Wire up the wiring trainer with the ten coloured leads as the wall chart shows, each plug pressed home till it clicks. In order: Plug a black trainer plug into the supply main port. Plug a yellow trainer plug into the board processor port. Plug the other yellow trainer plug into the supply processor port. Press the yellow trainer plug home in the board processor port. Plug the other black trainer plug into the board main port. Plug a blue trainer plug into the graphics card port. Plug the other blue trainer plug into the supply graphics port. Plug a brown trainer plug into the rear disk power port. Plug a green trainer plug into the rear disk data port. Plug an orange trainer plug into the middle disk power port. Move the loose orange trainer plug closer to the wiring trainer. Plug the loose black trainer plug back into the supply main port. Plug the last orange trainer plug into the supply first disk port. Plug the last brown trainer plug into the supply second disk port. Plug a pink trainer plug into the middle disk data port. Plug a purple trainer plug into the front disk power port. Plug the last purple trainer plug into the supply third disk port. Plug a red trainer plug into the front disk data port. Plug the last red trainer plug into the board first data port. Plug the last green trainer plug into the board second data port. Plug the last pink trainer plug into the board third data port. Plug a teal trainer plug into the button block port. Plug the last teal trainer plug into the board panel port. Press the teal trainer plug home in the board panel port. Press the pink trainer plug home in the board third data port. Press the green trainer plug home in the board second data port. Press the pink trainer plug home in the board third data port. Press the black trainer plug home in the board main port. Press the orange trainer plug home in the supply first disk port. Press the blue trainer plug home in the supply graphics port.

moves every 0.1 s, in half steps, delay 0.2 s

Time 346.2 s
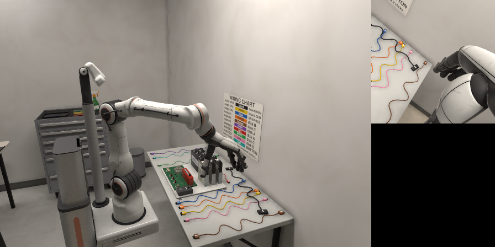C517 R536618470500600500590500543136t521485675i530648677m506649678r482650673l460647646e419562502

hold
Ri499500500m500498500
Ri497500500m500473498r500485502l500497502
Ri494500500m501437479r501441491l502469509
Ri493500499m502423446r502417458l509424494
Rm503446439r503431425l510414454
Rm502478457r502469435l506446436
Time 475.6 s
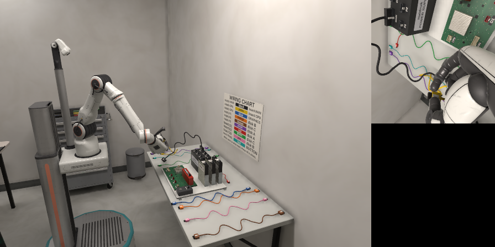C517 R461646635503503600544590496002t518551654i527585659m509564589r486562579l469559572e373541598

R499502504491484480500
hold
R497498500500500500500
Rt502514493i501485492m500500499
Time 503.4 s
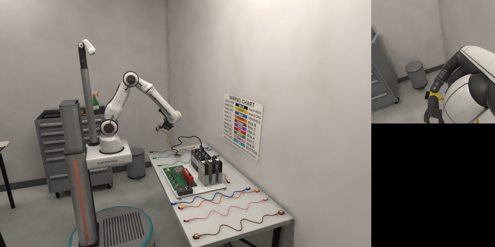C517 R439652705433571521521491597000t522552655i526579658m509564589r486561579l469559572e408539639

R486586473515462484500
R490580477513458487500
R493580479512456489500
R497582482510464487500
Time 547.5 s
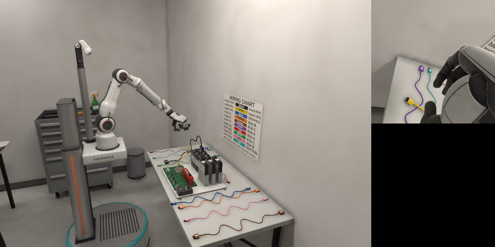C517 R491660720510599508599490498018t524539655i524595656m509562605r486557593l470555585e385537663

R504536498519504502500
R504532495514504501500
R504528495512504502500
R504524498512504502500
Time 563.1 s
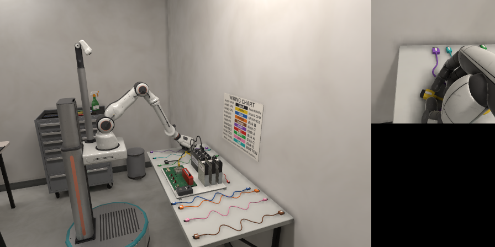C517 R506702722508588546599497488004t524547655i526583656m509561598r486557588l470557579e418561670

Ri502485492m500500496r499501496l500501497
R498496499t503517492m500501496r499501496l500501497
R498488499501500498500
R497476498m500502498r500502498l500501498
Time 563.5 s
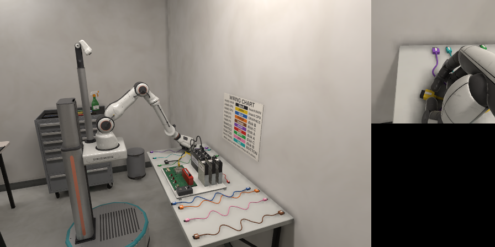C517 R506702722508588546599497488003t524547655i526583656m509561592r486558582l470558574e418561670

R497462498501500496500
R494446498502500494500
R487428497503500492500m500501499r499502499
R479410494505500494500
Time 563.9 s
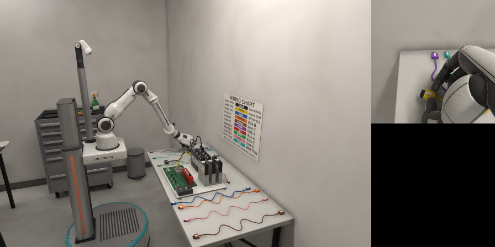C517 R506697722510588547599495488004t524547655i526583656m509563590r486560580l469559572e416558669

R467402489507502495500
R459402488508506499500
R451408484512510504500
R445412479517516508500
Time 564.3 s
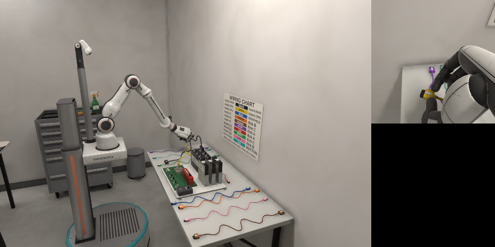C517 R501677720516585550598490486005t524547655i526583656m509564589r485561579l469559572e404547664

R440418473522522515500
R441430468525526520500
R443438465527530521500
R447448463528532522500
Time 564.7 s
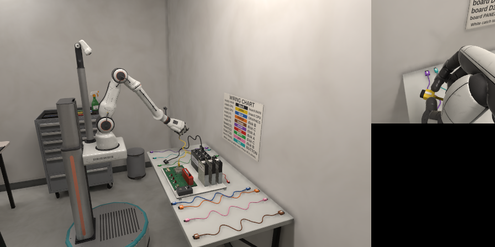C517 R489658716518579559596500471005t524547655i526583656m509564589r485561579l469559572e385535656

R455456464529530525500
R461464462529532525500
R467470461529532525500
R473474463527532524500
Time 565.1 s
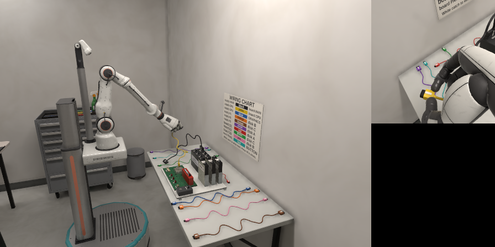C517 R479647708521568570584523452005t524547655i526583656m509564589r485561579l469559572e367530647

R477478461527534524500
R483482461527534524500
R487486459526534526500
R491486463525534523500
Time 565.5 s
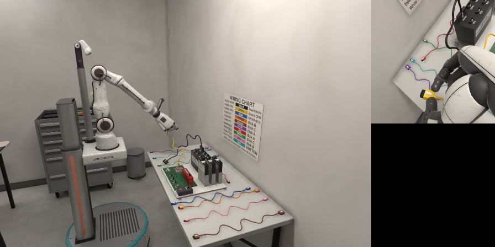C517 R474642700530557577564548440005t524547655i526583656m509564589r485561579l469559572e355529642

R495488461525534523500
R498492460525534523500
R503492461525536523500
R505494461527536524500
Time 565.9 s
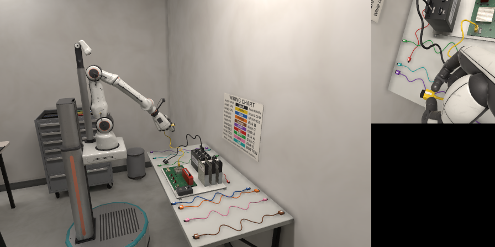C517 R473638692541547578538569438005t524547655i526583656m509564589r485561579l469559572e349529640

R508496461525534523500
R511496460525534523500
R514498460525536523500
R515498461525536523500
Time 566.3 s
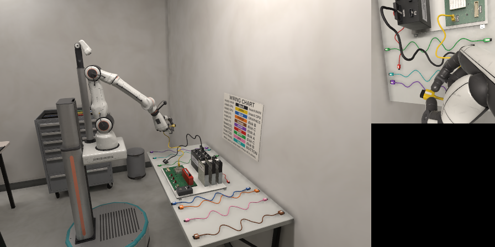C517 R475637684554540574510584447005t524547655i526583656m509564589r485561579l469559572e347529641

R518500461525534523500
R521498461525534523500
R524502460525534523500
R527500460527534521500
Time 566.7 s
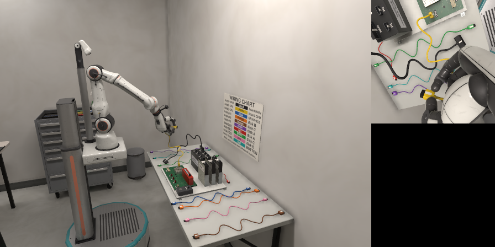C517 R478636676564537567486592463005t524547655i526583656m509564589r485561579l469559572e350529642

R527502460527532521500
R530504460527532521500
R532504459528532522500t504518491
R535504459529532521500
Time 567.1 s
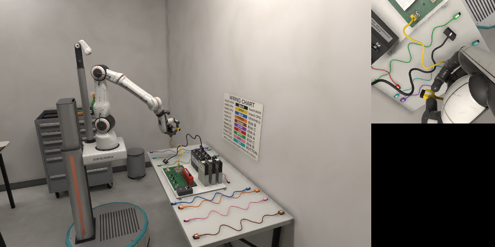C517 R485637666575537555461592492005t524547655i526583656m509564589r485561579l469559572e358529642

R538506459529532521500
R541508458529532521500
R542508460529530521500
R546510458531532519500
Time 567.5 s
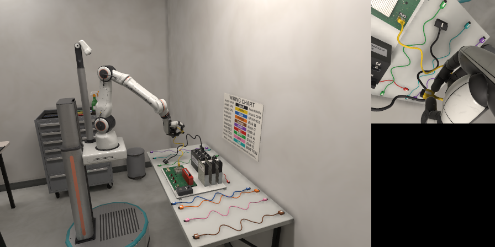C517 R494638656581539544447582523005t525547655i526583656m509564589r485561579l469559572e370530640

R549512457531530519500
R550512456532528521500
R553514455532528521500
R556518458532526518500
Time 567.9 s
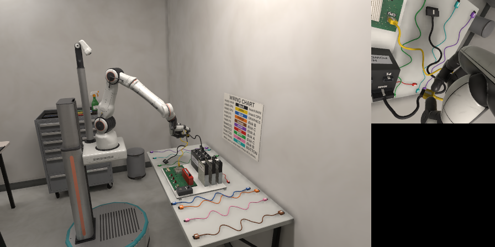C517 R504641647583544535444564552005t525547655i526583656m509564589r485561579l469559572e384534635

R558520459533526516500
R561524459535526517500
R561526462535522517500
R560532466533520516500i502486493
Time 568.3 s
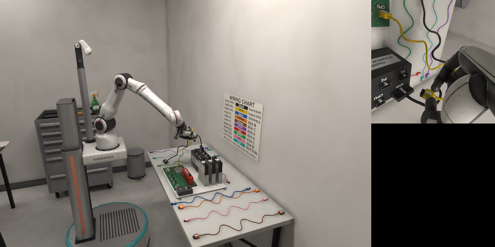C517 R517646637582550530448539576005t526547655i526583656m509564589r485561579l469559572e399542627

R554534474530516514500
R545532479527514511500
R533528488519510508500
R521522496512506504500
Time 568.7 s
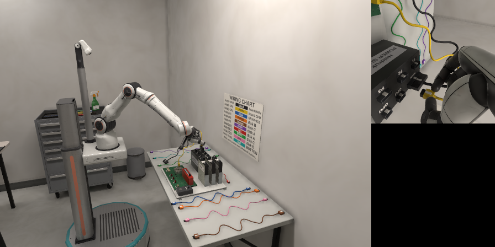C517 R529652631579553531455514588005t526547655i526583656m509564589r485561579l469559572e414556618

R509514502507504501500
R503508502
R502506501503500500500
R502502501
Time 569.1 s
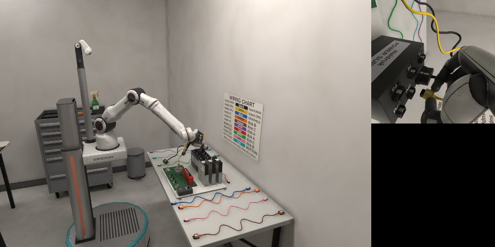C517 R534658630577554534459501591005t526547655i526583656m509564589r485561579l469559572e420564614

R500500500500502500500
hold
hold
hold
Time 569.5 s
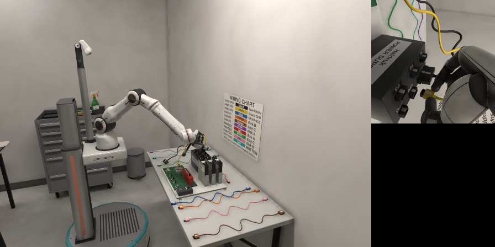C517 R535659630577554534460500592005t526547655i526583656m509564589r485561579l469559572e421565613

hold
R496496502
hold
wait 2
R498500499500498497500
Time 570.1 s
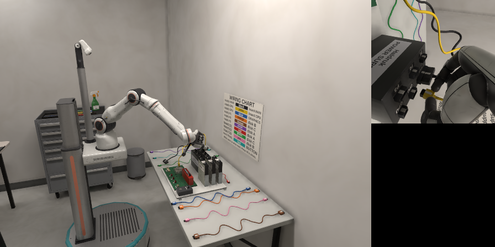C517 R535659630577554534460501592005t526547655i526583656m509564589r485561579l469559572e421565614

R497504495498496493500
R496508492497496490500
R497508490497496490500
R498506493
R498502499
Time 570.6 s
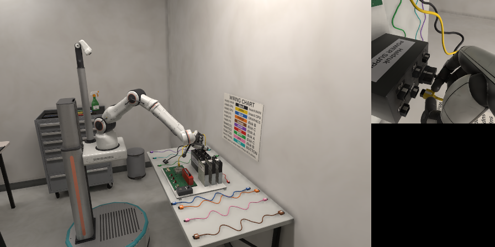C517 R535659629578552535458503591005t526547655i526583656m509564589r485561579l469559572e421566613

R498502503
R496502502
R497504500
R497504500
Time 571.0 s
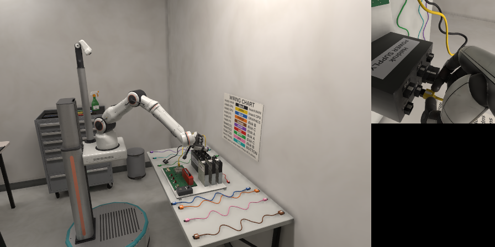C517 R535661628579550535457505590005t526547655i526583656m509564589r485561579l469559572e422567612

hold
Rt502518491
hold
hold
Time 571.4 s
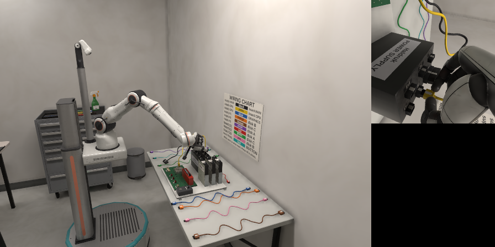C517 R535662628579549535457505590005t526547655i525583656m509564589r485561579l469559572e422567612

R499502502496500505500
R500504503494500508500
R499506504
R499508504
R498508503499500502500
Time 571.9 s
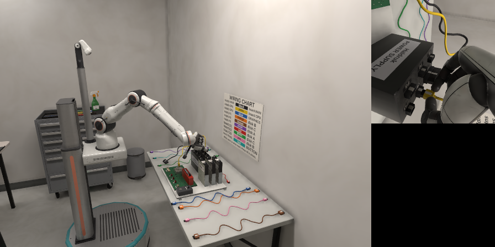C517 R535662628578552534457505590005t525547655i526583656m509564589r485561579l469559572e422567612

hold
hold
hold
hold
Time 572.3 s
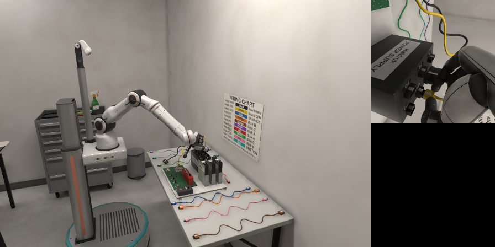C517 R535662628577554534457505590005t525547655i526583656m509564589r485561579l469559572e422567613

R499506502502500501500
R499506502505498504500
R500510500508500506500
R498514499508500506500
R498518499506500505500
R498520499506500505500
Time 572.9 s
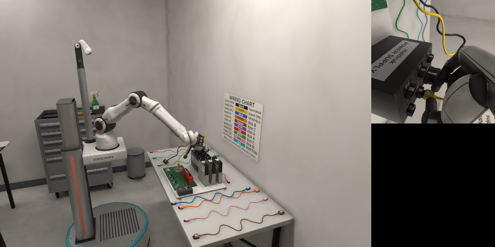C517 R535662628576554536456502590005t525547655i525583656m509564589r485561579l469559572e423569612

R500522500t503516492i503484491
R499522502
hold
R499516502497500500500
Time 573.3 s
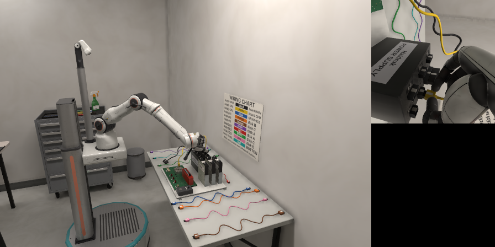C517 R535663628574555539456495590004t523548654i525584657m509564589r485561579l469559572e425572610

R498510503494500498500
R498506503491500495500
R498506503
R499506502497500498500
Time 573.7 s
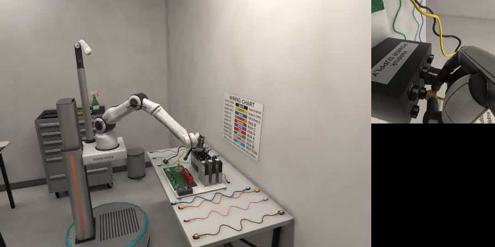C517 R535664628574555538456497590004t523548654i525584657m509564589r485561579l469559572e425572611

hold
hold
R496506499512502492500
R494506495524502486500
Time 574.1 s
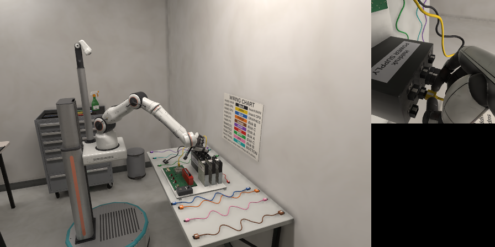C517 R535663628575554537456500590005t523548654i525583657m509564589r485561579l469559572e424570611

R497508495522502492500
R498512496514502498500
R498516499509500502500
R498518499508500503500
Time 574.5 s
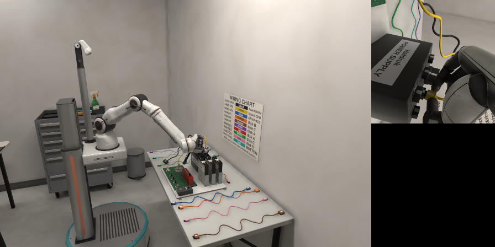C517 R535663628579545542457492590005t523548654i525584656m509564589r485561579l469559572e425574608

R500520500
R500516500
hold
hold
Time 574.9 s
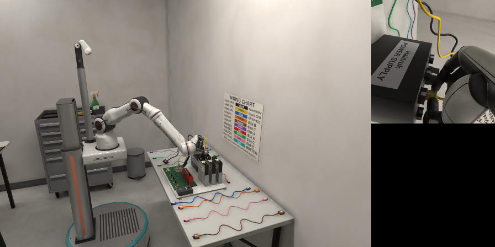C517 R535665627578544544457486589004t522548654i525584657m509564589r485561579l469559572e426577607

R499506502494500498500
R499500502491500495500
R499500502492500497500
hold
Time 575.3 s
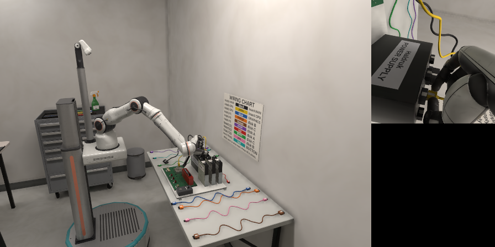C517 R535665628578544544457487589004t522549654i525584657m509564589r485561579l469559572e426576607

hold
R497500500t503512495i503488494
R499498502t501504498i501496498
Rt500499500i500501500
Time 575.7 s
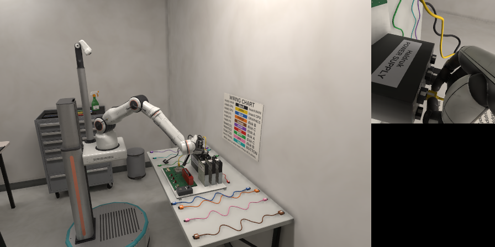C517 R535665628579544542457491590004t523548654i525584657m509564589r485561579l469559572e425575608

R497498500t500498500
R494496501t500497500i499502500
R493492499t500497500i499503500
R485484496t500496500i499506500m500499503r500499502l500499502
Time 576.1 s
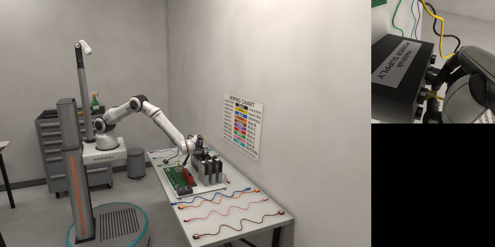C517 R535665628579544542457491590006t523547654i525585657m509564589r485561579l469559572e425574608

R479478494t501497500m500499508r500500505
R475476493m500499508r500499506l501497507
R477480494m500500509r501495507l501498504
R482486496t501500501m500499508r500496506l501498507
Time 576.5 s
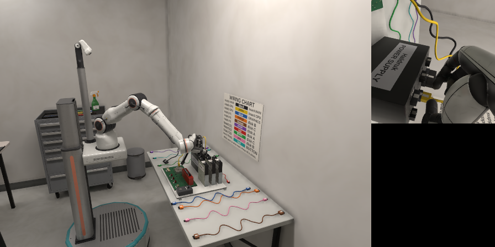C517 R532662626579544542457491590012t523543654i524591657m509563594r485561583l468558574e423572608

Rm500499507r500499506l501499506
Rm500500503r500501505l501499506
Rm500500502r500500503l501500503
R497496500t500503500i500497500r500500502
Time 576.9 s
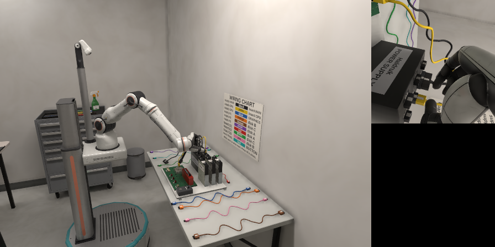C517 R529659626579544542457491590012t524543655i524591657m509562604r486557591l470555583e421568608

R488490498499500502500t500505500i501495500
R474484497498500503500i501495500
R453484498494500508500t500503500i501495500
R434494499492500514500t500502500i500496500
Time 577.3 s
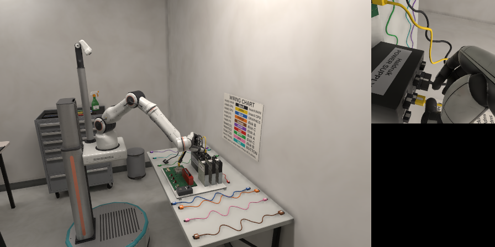C517 R529659626579545542457491590009t524545655i525589657m509562605r486557594l470556584e420568608

R419510502488502518500t500502500
R409526505485502522500t500500499i500498499
R408536506485502522500t501505497i501493497m500500497r500500497l500500498
R411542506487502523500t500500499i500498499m499500500r500499500l500499500
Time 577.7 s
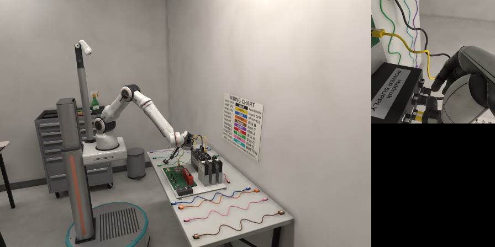C517 R513660625574556537459494591002t524549655i525584657m509562605r486557594l470556585e413558610

R413548507487502523500t501504499i501496499m500500498r500500498l500500498
R419550509487502523500t499499502i499503502m500500502r500500502l500500501
R424552512488502521500
R437550509489502520500i499503501
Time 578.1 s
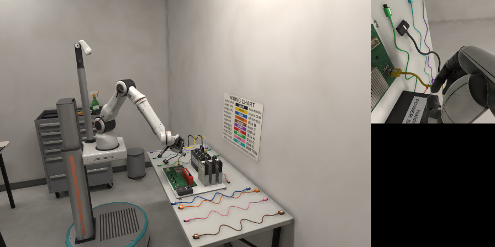C517 R494670625566570529462497593000t525552653i526580655m509562603r486557592l470555583e405550613

R455544508491502518500t500499500
R472534506493502512500
R485526506495500509500
R492520504498500506500
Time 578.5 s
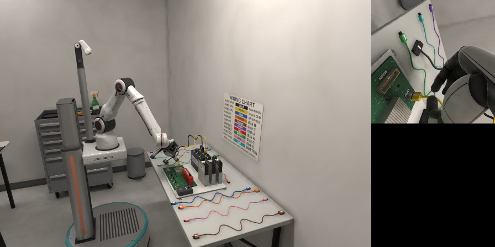C517 R482681626557579522465500594000t524551655i525583657m509562605r486557594l469555584e403548615

R498512503
R499506502499500502500
R499502502
hold
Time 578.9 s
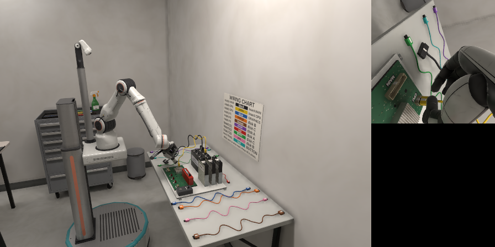C517 R480685627554582520465500594001t524550655i525583657m509562605r486557594l469555584e405549615

hold
hold
R511502506500502500500
R521508512
R524510514500502500500
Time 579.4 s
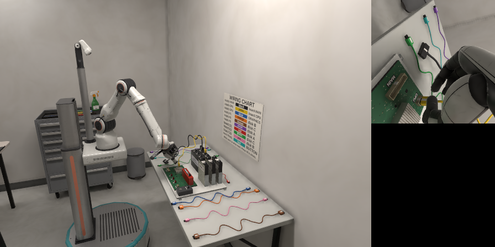C517 R481686627554582520465500594001t524550655i525583657m509562605r486557594l469555584e405549615

R523508510
R515508507
R509508505
R504506501
